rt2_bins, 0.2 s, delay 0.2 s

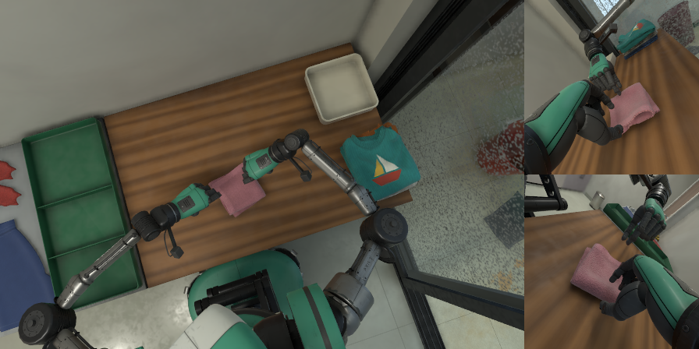R 478 -190 46, -1 22 -98, -18 96 22, 24, tips 15 20 124, 15 74 125, 7 43 75, -10 40 66, -21 39 60. L 444 -44 92, 8 -35 -93, -25 90 -36, 20, tips 15 -22 124, 15 -72 125, 7 -43 74, -10 -40 66, -21 -39 59. Base. Camera 301 -155 1164, 16 -5 -99, -32 -95 0

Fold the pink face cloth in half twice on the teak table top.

0 130 129 125 129 130 129 190 128 128 128 128 128 128 128 128 128 128 128 128 128 128 128 128 128 128 128 128 128 202 128 128 128 128 128 128 128 128 128 128 128 128 128 128 128 128 128 128
